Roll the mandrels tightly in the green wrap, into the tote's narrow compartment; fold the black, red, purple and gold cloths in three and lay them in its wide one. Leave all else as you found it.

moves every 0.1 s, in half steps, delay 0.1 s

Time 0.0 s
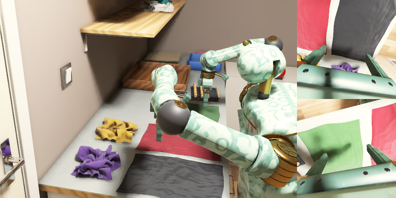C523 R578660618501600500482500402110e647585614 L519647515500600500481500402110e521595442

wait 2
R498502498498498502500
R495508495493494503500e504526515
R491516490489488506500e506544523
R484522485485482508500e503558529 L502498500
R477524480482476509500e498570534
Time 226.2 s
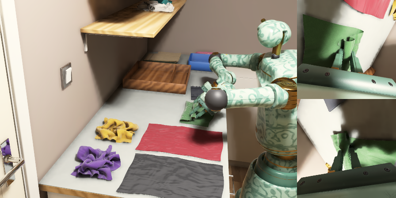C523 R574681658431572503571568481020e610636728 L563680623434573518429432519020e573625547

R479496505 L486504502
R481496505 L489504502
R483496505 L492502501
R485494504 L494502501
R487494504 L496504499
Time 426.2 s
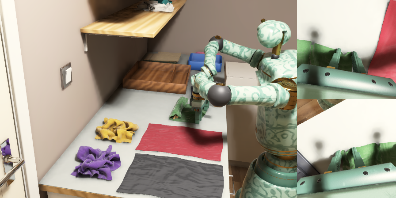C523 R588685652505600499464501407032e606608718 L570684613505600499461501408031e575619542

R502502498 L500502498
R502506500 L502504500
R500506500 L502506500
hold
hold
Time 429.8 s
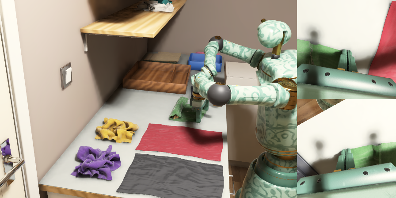C523 R588686651504600499464501407002e605608717 L571684614505600499461501408002e575618543

R500504498500498500504 L502504502500500500504
hold
hold
R500506498
hold
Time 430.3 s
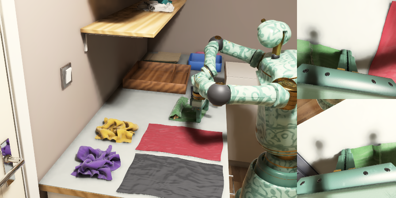C523 R588686651504600499464501407002e605608717 L571684614505600498462500408002e575618543

hold
R500498498 L500500500
R498490500498498498500 L500492500502498498500
R498476502 L498482502502496500500
R495464503498498498500 L496472501500496500500
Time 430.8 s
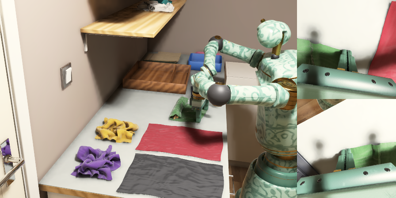C523 R588685651505600499465501406002e605608717 L570684614505600499462501407002e575618543

R489452506498498498500 L491464503498498498500
R480442509499500496500 L483458505
R472438512499500496500 L474454508499500496500
R464438512499500496500 L470454507497500495500
R457448513499500496500 L468460509497500495500
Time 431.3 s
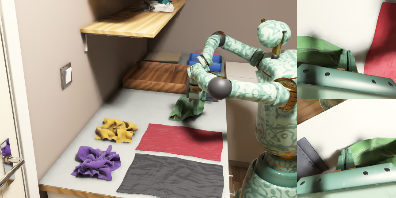C523 R582670653508600497466500406002e608601719 L566673615508600498464501407002e575612544

R455460515499500494500 L466468511499498496500
R450468518499500494500 L462476510499498494500
R446472520499500496500 L458478511499500494500
R444478519499500496500 L457484513499500496500
R442488519499500494500 L455490513497500495500
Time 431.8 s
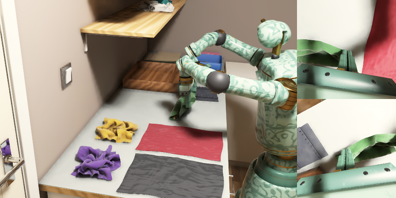C523 R569660658513599495466500406002e608599716 L556665618514599497464502407002e575608551

R438500520499500492500 L451500514497500493500
R433510524497500491500 L447510516497500493500
R436520522497500493500 L447518514497500493500
R440526521497500493500e471548457 L451520514497500493500
R446534518499500494500e473560455 L460522512497500493500
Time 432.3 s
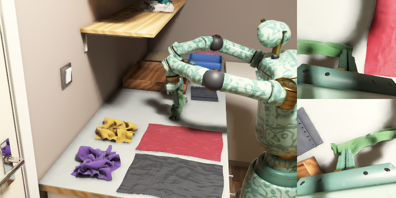C523 R552662664521597493466501406002e602604707 L542667622521598494464502407002e573611565

R455542515499500496500e477564458 L466522511499500496500
R466542513500500498500e480556460 L474522508498500498500
R476534508500500498500e487544466 L483516505
R489520502 L491508503500500500500
R498508500
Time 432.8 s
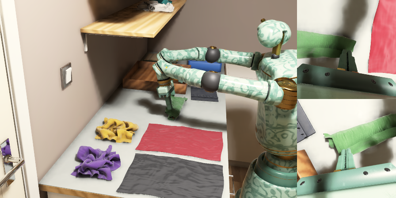C523 R542672667526596491466501406002e596619696 L535672625525597493464502407002e574617578

L502500500500500500500
hold
hold
hold
hold
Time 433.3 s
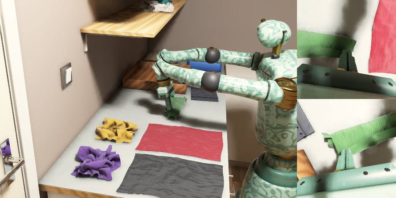C523 R541672667525596492466501406002e596620696 L535673625525597493464502407002e574618579

hold
hold
hold
R498504502 L500502500e500512502
R496508501 L498504500e499518504
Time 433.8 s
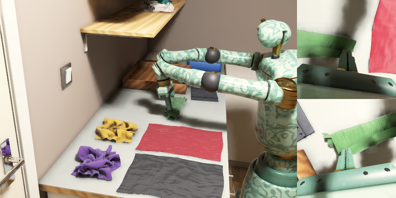C523 R541672667525596492466501406002e596620696 L535673625525597493464502407002e574618579

R496510501 L496506499e499514506
R496510501500500500510 L498506502500500500510e501510508
R496506501500500500509 L498502502500500500509e501508506
R498502502500500500515 L498500500500500500518
R499500504
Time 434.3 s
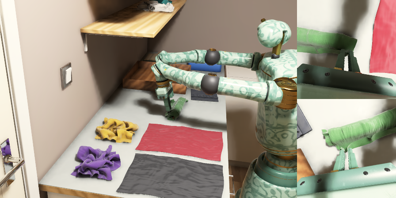C523 R540675668525596492466501406011e595622693 L534674625525596493464502407011e574621580

R499498504500500500513 L498500498500500500507
R495498505 L496498499
R491498505500500500504 L492498501500500502504
R487498506 L488496502
R487498506502500500504 L486496502500500500504
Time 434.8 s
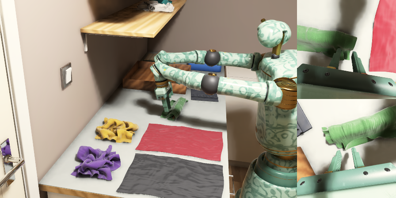C523 R538675669526596491466501406030e595622690 L532674625525597493464502407030e574622582

R491498505e498506437 L488494502500500500500
Re502502439 L491494503
R502498500500500500500 L496496501
hold
hold
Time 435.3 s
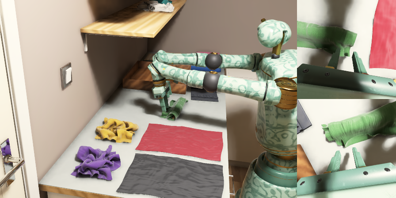C523 R536674670525596492466501406034e595623676 L530674626525596493464503407034e577622590

hold
R500496500500494502511e498502546 L502496500502504502510
R504494501501488506500e499504593 L506494499503510505500
R510492502500482510500 L508492499505516507500e485500443
R512490500498478512500 L510490500507520507500
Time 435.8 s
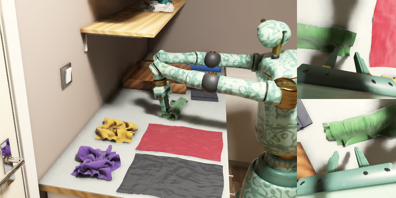C523 R536674670524597493470501405045e594623686 L530673625523597493461503408044e575622586

R514488498498476512500 L512490498509522510500
R512490498498474510500e511510544 L512490498509524510500
R512490498498470510500 L511490498509526508500
R512492498498468510500 L510492500509528506500
R512494500498470510500 L512494500507528505500
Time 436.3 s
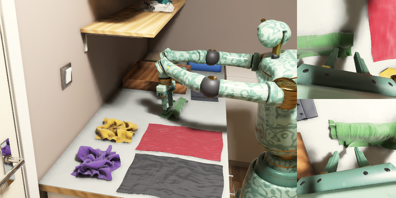C523 R540672670514599497496498400045e597625701 L532671625513599497440505420044e572622573

R512496498499470508503 L512496498505528505504
R512498498499470504500 L510498500504530503500
R512498498497468504500 L508498499504530503500
R513498496497466504500 L510498502504532503500
R513498496497464504503 L512498504504534503504
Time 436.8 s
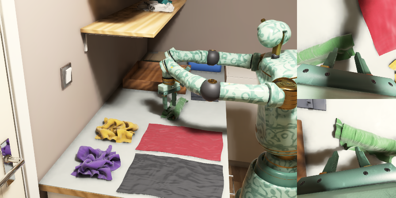C523 R543671669508600499525496403048e599627707 L535670625509600498421506440048e572624567

R511500496497462504500 L512500504504534503500
R511500496497462504500 L510500504504536503500
R511498496498462502500 L510500504502536502500
R511498496500462502504 L511498506502536502504
R511500494499462504500 L511498508502536502500
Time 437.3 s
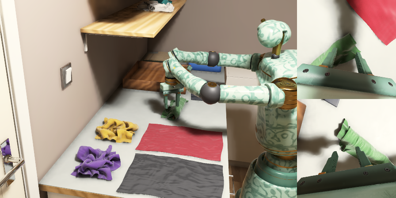C523 R545671668506600499554496416051e600629710 L537670626506600499406505466052e572626565

R511500494497464504500 L511500508502534502500
R511498496498466502500 L511500508502532502500
R513500494500468502500 L511498506502528502503
R511500492500470502500 L511498508502528502500
R511502492499470504503e502518500 L511502510502526502500
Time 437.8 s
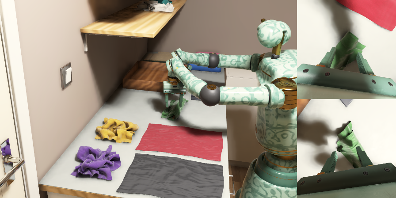C523 R548671666503600499581497441055e601632711 L540670628503600499400503498059e572628565

R512504490499472504500e502520498 L512506512502526502500
R512506488502472502500e502518498 L512506512502526502500
R512506488502474502500 L510504512502524502500
R510508487500476502500 L510506512500520502503
R508506489500482502500 L508506511500516502500
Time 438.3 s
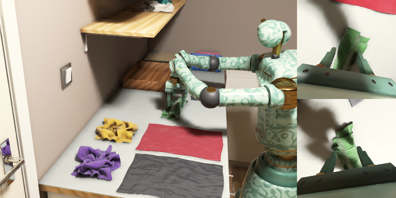C523 R551673664501600500593499464058e601637711 L542672631501600500402501522059e572632566

R508504491500488502503 L507504509500512502500
R505502495500494500500 L506502503
R502500500500498500500 L504500501500502500500
hold
hold
hold
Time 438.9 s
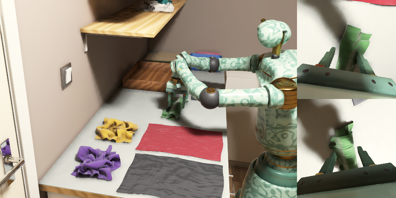C523 R552674662500600500596500471061e601639711 L543673633500600500404500529062e572633567

L500498500
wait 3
R500506498 L502504500
R502512498500500500497 L502512500500500500497
R502518498 L502520500
R502522500 L502522500
R502524500 L502524500
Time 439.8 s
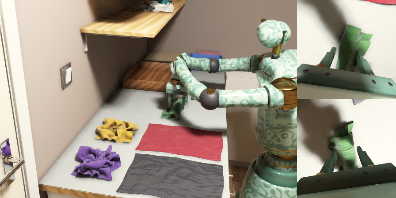C523 R552676662500600500596500471058e602640711 L543675633500600500404500529059e572635567

R502524500 L500524500
R502524498 L502524500
R502524498 L502522500
R502518498502500500500 L502518500
R502512500 L500512500
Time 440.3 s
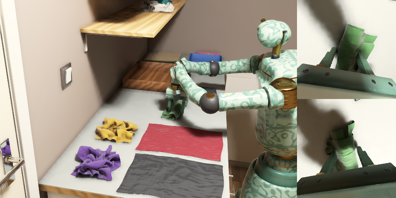C523 R552683662500600500596500471058e603645711 L543682633500600500404500529059e573639567

R500506500 L500506498
hold
hold
hold
R502500498500500500497 L502498500500500502497
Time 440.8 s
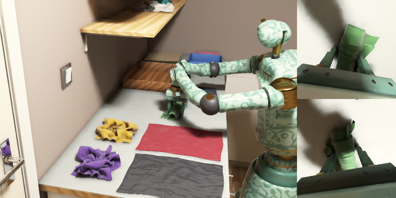C523 R552685662500600501596501471058e603646710 L543684633500600500404500529059e573640567

hold
R502500500498500498497 L500498500502500500497
hold
R500500500500500500497 L500500500500500500497
R500500500500500500500
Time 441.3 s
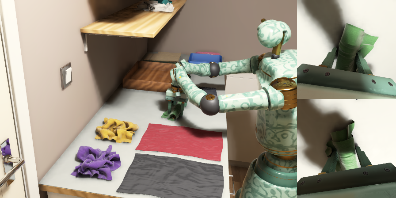C523 R552685662500600500596500471052e603646710 L543683633500600501404499529053e573641567

R502502500500500500497 L502498500500500500497
L500498500
R500500500500500498497 L500498500500500500497
hold
R502502500500500500497 L500500500500500500497
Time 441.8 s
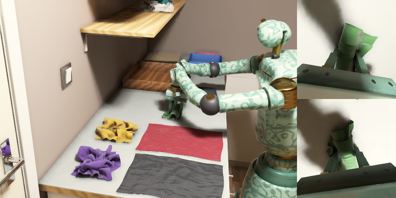C523 R552685662500600500596500471044e603646710 L543683633500600501404499529044e573640567

R502502500500500500500
R500502500498500498497 L500498500500500500497
hold
R502502500500500500497 L500500500500500500497
hold
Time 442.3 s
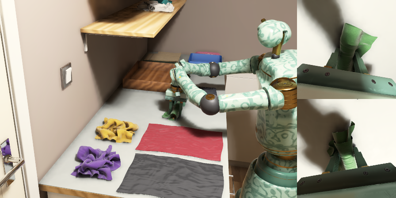C523 R552685662501600499596499471039e603646710 L543683633500600501404500529039e573640567

hold
hold
hold
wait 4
R502502500500500498497 L500500500500500502497
R502502500500500498496 L500500500500500502508
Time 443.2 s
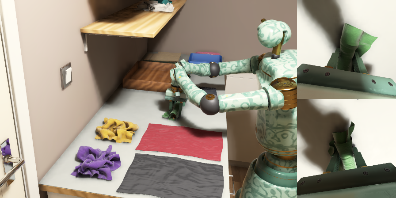C523 R552685662500600500596500471037e603646710 L543683633500600501404500529037e573640568

R500502500500500500508 L500500500500500500508
R500502500500500500497
hold
L500500500500500500508
Le502508502
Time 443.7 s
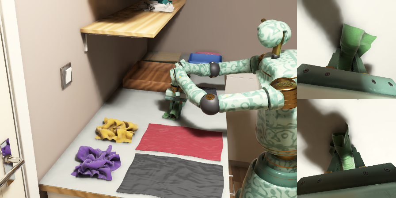C523 R552685662500600500596500471032e603646710 L543683633500600501404499529034e573640568

hold
hold
hold
hold
hold
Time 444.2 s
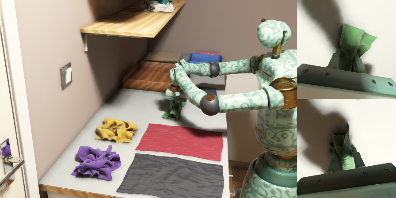C523 R552685662500600500596500471032e603646710 L543683633500600501404500529033e573641568

hold
hold
R502498500 L500498500
R502494500 L500494500
R502488500e498498498 L500488500
R500484500500500500497 L502484498500500500508
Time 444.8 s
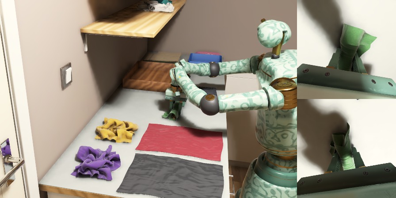C523 R552684662500600500596500471032e603646710 L543683633500600501404500529033e573641568

R500482498500500500496 L502482498
R502480498 L502482500500500500497
R502486500 L502486500
L502492500
hold
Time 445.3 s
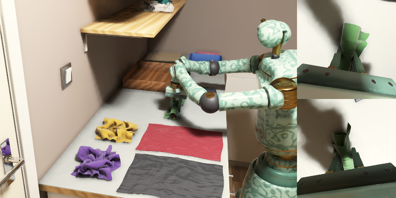C523 R552680662500600500596500471028e602644710 L543679633500600500404500529028e573638568

hold
hold
hold
R502502500 L502502500
R502506500 L502508500
R502510500 L502512500
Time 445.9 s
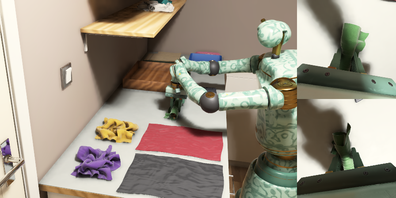C523 R552681662501600500596499471028e602644710 L543679633500600500404500529028e573638568

R500510498 L500512498
R500512498 L500512498
R500512500 L500514498
R502510500 L502514500
R500508500 L500514500
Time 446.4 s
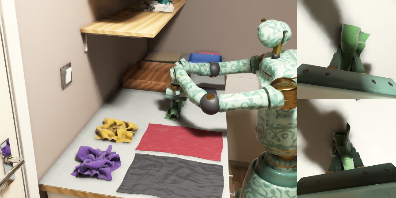C523 R552684662501600500596499471029e603646710 L543682633500600501404499529030e573640568

hold
R498506502
R500504502
hold
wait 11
R500500502 L500506500
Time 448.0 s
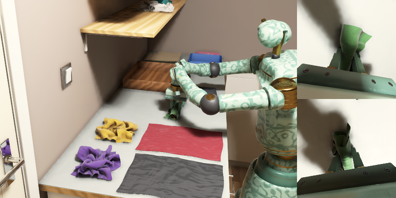C523 R552684662500600500596500471029e603647710 L543682633500600501404500529030e573640568

R500496502 L500502500
R500492502 L500498500
R500488500 L500492500
R500484500 L500488498
R502484500 L502484498500500500497
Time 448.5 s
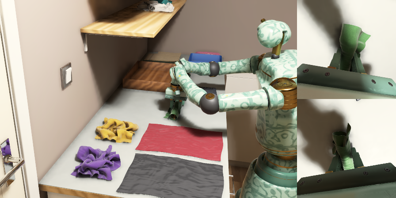C523 R552683662500600500596500471028e602645710 L543681633500600500404500529029e573640568

R502482500 L502482500
R502482500 L502482500500500500497
R500482500 L502484500
R500484498 L500484498500500500497
R500484498 L500484500
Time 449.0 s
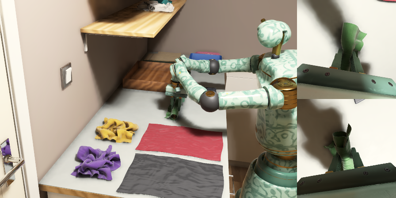C523 R552678663501600500596499471028e602642711 L543677633500600500404500529022e573637568

R502486500500500500497 L502486500
R502490500500500500496 L502490500
R502492498500500500508 L500492500
hold
hold
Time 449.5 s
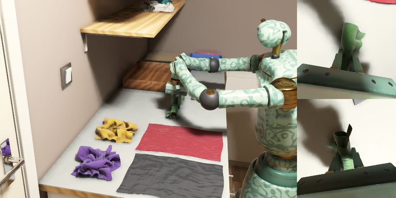C523 R552676662501600500596499471028e601639711 L543674633500600500404500529022e572635568

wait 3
R500492500 L502492500
R498486500500498500500 L500486500500498502500
R496480499 L500480500
R496478499500498500500 L500476500500498500500
R496474501498496502500 L498472500
